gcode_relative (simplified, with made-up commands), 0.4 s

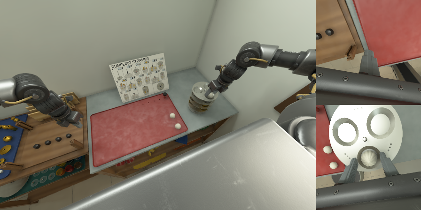R 433 -511 217, 21 1 -98, 0 -100 -1, 52. L 521 267 187, 0 0 -100, -50 -87 0, 0. Base. Head -22 54. Camera 118 -28 745, 54 -22 -81, -37 -93 0

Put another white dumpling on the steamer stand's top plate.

T1 G91 G1 X-6.3 Y68.0 Z14.4 A-0.3 B0.3 C-3.7 S52.5
T2 G91 G1 X0.0 Y0.0 Z0.0 A0.0 B0.0 C0.0 S0.5
